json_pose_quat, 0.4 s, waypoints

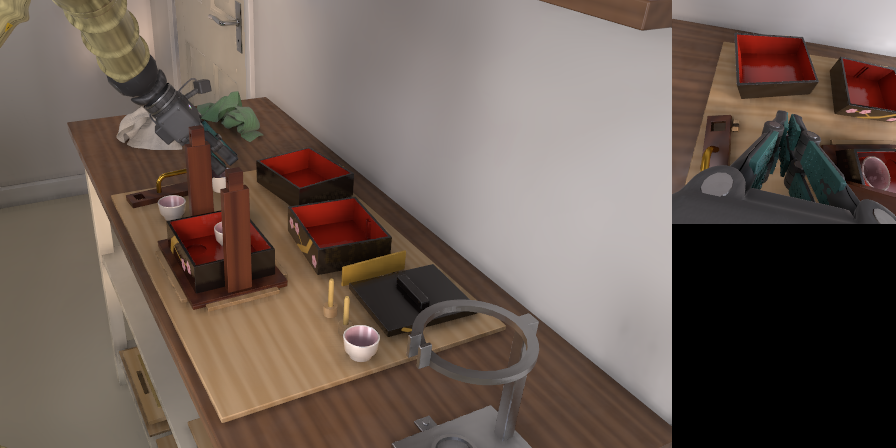R 634 255 971, 64 -1 -77, -2 -100 0, 4. Base. Camera 524 -967 1517, 23 84 -49, 97 -25 4
{"arm": {"position": [0.634, 0.255, 0.971], "rotation": [0.004, 0.940, -0.011, 0.341], "gripper": 0.004}, "base": [0.000, 0.000, 0.000]}

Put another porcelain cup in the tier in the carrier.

{"arm": {"position": [0.671, 0.170, 1.055], "rotation": [-0.015, 0.940, 0.041, 0.338], "gripper": 0.000}}
